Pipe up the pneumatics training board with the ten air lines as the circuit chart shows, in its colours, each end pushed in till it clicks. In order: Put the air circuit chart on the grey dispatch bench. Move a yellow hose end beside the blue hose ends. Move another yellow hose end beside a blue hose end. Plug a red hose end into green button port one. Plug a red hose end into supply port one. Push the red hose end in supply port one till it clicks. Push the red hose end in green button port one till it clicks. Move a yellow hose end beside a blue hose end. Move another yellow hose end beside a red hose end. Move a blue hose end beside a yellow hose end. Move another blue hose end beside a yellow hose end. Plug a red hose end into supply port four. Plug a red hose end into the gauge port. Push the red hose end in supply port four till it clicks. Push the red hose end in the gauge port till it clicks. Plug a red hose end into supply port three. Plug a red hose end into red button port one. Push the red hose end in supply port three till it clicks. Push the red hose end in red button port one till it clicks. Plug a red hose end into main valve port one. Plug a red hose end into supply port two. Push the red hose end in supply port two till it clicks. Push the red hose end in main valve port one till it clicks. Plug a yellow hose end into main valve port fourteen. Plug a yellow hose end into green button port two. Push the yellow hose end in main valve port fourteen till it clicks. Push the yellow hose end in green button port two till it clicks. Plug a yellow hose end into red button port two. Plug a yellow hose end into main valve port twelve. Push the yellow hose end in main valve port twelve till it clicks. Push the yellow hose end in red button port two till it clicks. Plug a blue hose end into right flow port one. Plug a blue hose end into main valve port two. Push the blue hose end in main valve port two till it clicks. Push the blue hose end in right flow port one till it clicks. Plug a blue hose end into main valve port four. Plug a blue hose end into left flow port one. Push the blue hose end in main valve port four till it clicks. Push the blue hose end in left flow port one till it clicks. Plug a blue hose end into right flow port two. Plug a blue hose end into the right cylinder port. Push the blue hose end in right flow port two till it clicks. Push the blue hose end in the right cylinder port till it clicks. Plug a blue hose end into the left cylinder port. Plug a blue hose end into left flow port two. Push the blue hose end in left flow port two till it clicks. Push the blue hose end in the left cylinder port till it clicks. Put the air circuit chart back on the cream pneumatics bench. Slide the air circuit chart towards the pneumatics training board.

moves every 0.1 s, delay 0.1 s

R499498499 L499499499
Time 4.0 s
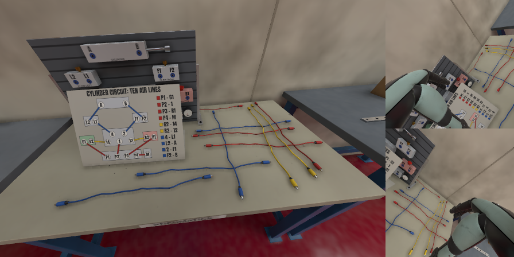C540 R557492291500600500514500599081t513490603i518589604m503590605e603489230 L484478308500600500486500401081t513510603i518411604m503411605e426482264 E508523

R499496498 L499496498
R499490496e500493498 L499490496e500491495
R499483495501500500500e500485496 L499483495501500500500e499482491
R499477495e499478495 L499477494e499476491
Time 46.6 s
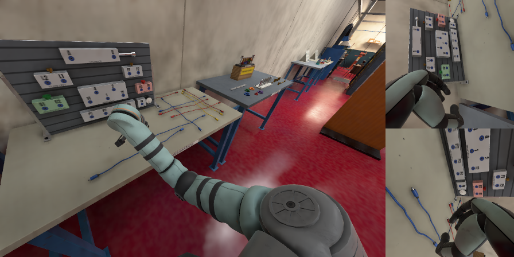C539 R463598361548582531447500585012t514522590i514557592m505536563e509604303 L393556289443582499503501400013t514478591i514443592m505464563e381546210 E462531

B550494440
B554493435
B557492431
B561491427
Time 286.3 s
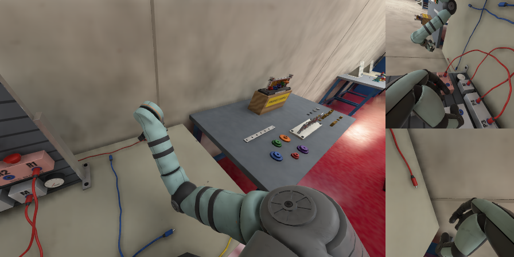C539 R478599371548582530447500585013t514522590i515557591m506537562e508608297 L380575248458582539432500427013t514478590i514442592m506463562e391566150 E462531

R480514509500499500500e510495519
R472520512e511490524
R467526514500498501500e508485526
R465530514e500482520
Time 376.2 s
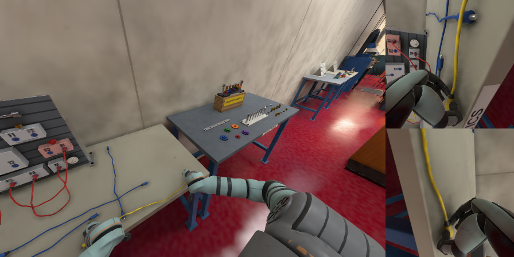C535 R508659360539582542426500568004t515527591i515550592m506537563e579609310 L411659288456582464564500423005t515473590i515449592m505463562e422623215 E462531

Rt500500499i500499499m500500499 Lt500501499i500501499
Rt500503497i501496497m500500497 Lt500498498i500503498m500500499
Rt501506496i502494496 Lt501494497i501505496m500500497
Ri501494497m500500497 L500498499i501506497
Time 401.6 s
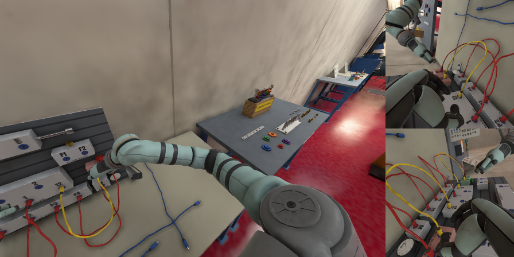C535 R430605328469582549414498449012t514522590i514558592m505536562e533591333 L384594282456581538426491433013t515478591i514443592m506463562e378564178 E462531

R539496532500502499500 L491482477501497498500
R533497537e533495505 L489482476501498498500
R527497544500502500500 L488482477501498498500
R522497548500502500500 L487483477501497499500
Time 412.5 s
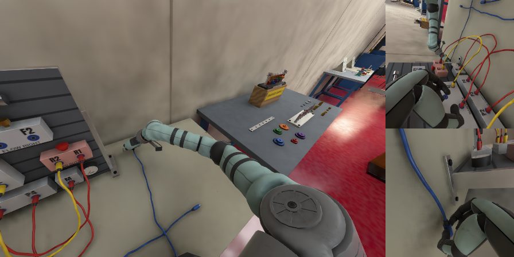C539 R441626361471582550414500449003t515527590i515549591m505536557e541589329 L381574249458582539432499427013t515478591i514443592m506463562e391566151 E462531

R527470504500511500500t500504499i501496499m500501498
R531471505500514500500i501495498
R533472504500517500500t500505498m500500498
R534474503500520500500t501506497i501494497m500500498
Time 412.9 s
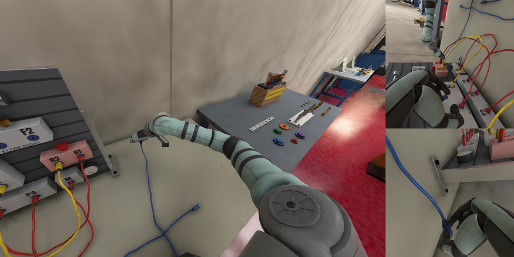C539 R452615363480581555406500465003t515527590i516548592m505537555e550585331 L380574249458582539432499427013t515478591i514443592m506463562e391566151 E462531

R535477502499523500500t501507497i501493497
R535478501499525500500t501508496i501493496
R535479501500526500500m500501499
R535478502500526500500
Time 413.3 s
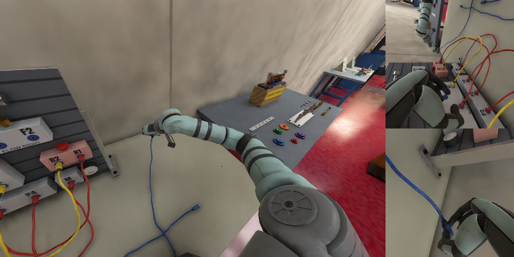C539 R469604364502582558400499505003t515527590i515548592m506537553e563580332 L380574249458582539432499427013t515478591i514443592m506463562e390566151 E462531

R535479502500525500500
R533480502500524499500
R530482502500522499500
R522487501500516499500
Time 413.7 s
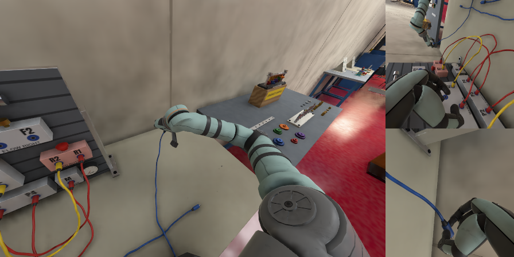C539 R482597365520582554407499536003t515527590i515548592m505538553e567576332 L380574249458582539432499427013t515478591i514443592m506463562e390566151 E462531

R514491501500510499500e499499501
R507495500500505500500t500506497
Rt500504499i501496498
Rt500503499
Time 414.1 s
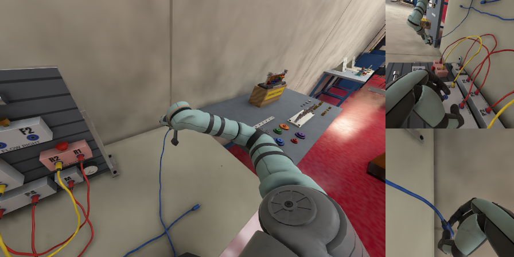C539 R488594365527582551412499547003t514527590i515548592m505538553e568575333 L380574249458582538432499427013t515478591i514443592m506463562e391566151 E462531

Ri501497498m500500501
hold
hold
hold
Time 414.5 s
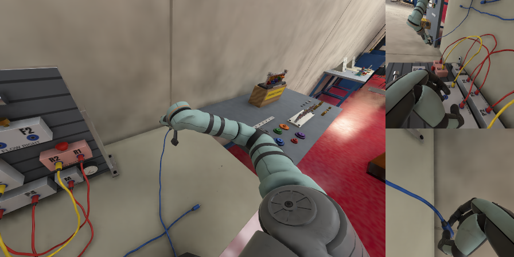C539 R488594365527581551412499547003t514527590i516548592m505538554e568575333 L380574249458582538432499427013t515478591i514443592m506463562e391566151 E462531

hold
hold
R501499499 B498498500
B493494500
B485489500
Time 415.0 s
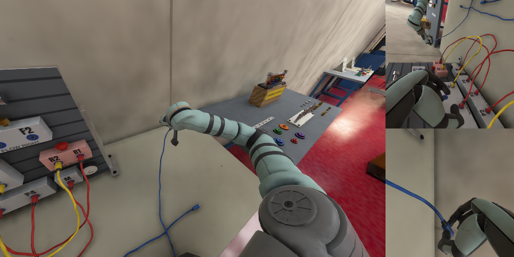C539 R488594365527581551412499547003t514527590i516548592m505538554e569575332 L381574249458582538432499427013t515478591i514443592m506463562e391566151 E462531

B477483500
B470477499
B463472499
R503499500499501500500 B457468500
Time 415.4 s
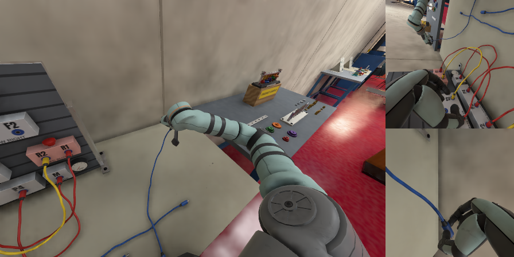C539 R488594364527581551412499547003t514527590i516548592m505538554e570575332 L381574248458582539432499427013t515478591i514443592m506463562e391566151 E462531

R501499500 B453465500
R501498500500500500500 B449462499
B447461499
B446460499
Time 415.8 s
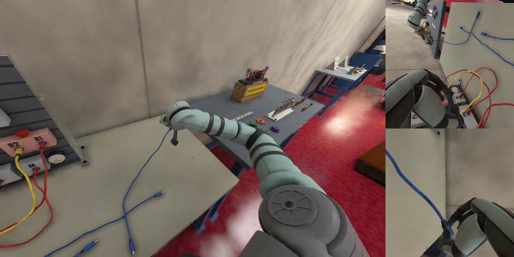C539 R488594365528582551412500548003t514527590i516548592m505538554e568575333 L381574249458582538432499427013t515478591i514443592m506463562e391566151 E462531

R501499499 B447460499
B448461500
B452464500
B456467499
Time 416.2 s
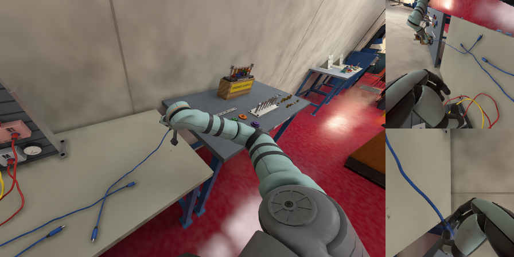C539 R487594365527582551412500548003t514527590i516548592m505538554e564575334 L380574249458582538432499427013t515478591i514443592m506463562e387566152 E462531

B461471499
B466475500
B474480500
B481486500
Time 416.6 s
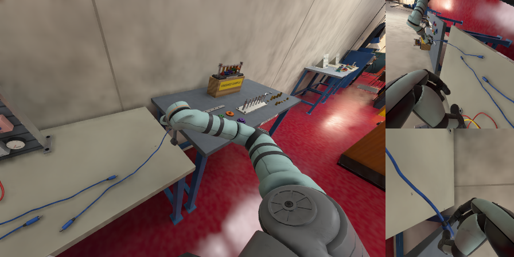C539 R487594365527582551412500548003t514527590i516548592m505538554e566575333 L380574249458582538432499427013t515478591i514443592m506463562e389566152 E462531

B489492500
hold
hold
hold
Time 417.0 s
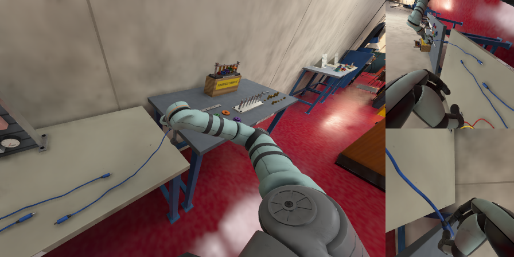C539 R487594365528582551412500548003t514527590i516548592m505538554e567575333 L380574249458582538432499427013t515478591i514443592m506463562e390566151 E462531

hold
hold
hold
hold
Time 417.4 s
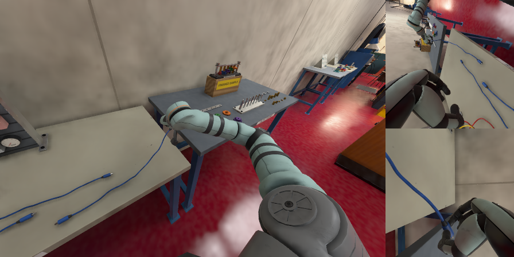C539 R488594365528582551412500548003t514527590i516548592m505538554e568575333 L381574249458582539432499427013t515478591i514443592m506463562e390566151 E462531

hold
hold
L501498499
R502497499 L502497499
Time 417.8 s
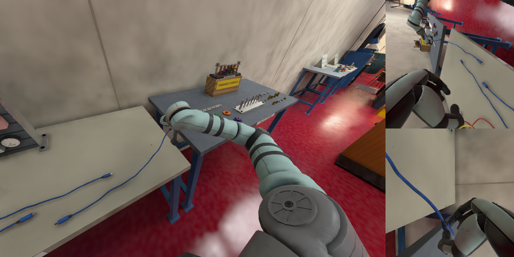C539 R488594365528582551412500548003t514527590i516548592m505538554e568575333 L380574249458582538432499427013t515478591i514443592m506463562e391566151 E462531

R502491499e500493499 L502491498e501488498
R501482499t501504499i500497499m500499501e500483497 L502483498e502474495
R501475498501500501500e500476495 L502476498501500501500e503466495
R502472498e500474495 L502472498e502464496
